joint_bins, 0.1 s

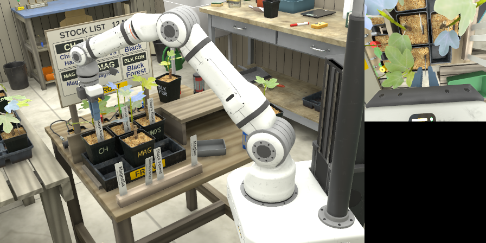R joints 33 36 77 0 68 -61, 578 -343 221, -1 0 -100, -47 88 0, 14. Torso joints 481. Base. Camera 353 945 822, -5 -89 -45, -99 9 -7

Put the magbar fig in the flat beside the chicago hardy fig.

128 122 128 128 133 128 32 128 128 128 128
